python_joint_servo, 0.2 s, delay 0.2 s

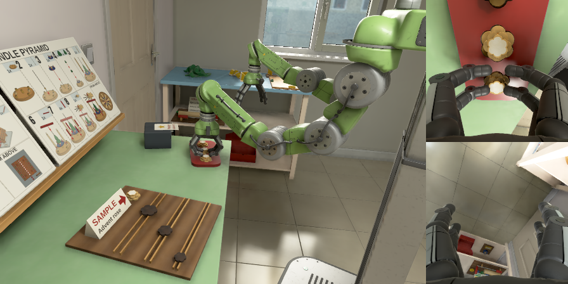R joints 15 24 72 18 121 147 53, 594 -330 130, 0 0 -100, 60 80 0, 126, tips 18 -74 147, 18 74 147, -18 74 147, -18 -74 147. L joints -9 20 31 66 109 160 155, 576 122 20, 0 1 -100, -81 -59 0, 17, tips 19 18 130, 18 -15 129, -18 -18 131, -18 18 131. Torso joints 617. Base. Camera 25 1065 566, 44 -80 -41, -86 -50 5
right.servo_j([0.253, 0.411, 1.248, 0.306, 2.106, 2.566, 0.929])
right.gripper.move(0.126)
right.move_thumb(0.018, -0.074, 0.147)
right.move_index(0.018, 0.074, 0.147)
right.move_middle(-0.018, 0.074, 0.147)
right.move_ring(-0.018, -0.074, 0.147)
left.servo_j([-0.156, 0.350, 0.543, 1.147, 1.906, 2.787, 2.701])
left.gripper.move(0.017)
left.move_thumb(0.019, 0.018, 0.130)
left.move_index(0.018, -0.015, 0.129)
left.move_middle(-0.018, -0.018, 0.131)
left.move_ring(-0.018, 0.018, 0.131)
torso.move(0.617)
base.move(0.000, 0.000, 0.000)

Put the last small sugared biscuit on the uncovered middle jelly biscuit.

left.servo_j([-0.155, 0.349, 0.540, 1.151, 1.908, 2.785, 2.703])
left.gripper.move(0.027)
left.move_thumb(0.019, 0.023, 0.131)
left.move_index(0.018, -0.023, 0.130)
left.move_middle(-0.018, -0.022, 0.131)
left.move_ring(-0.018, 0.022, 0.131)
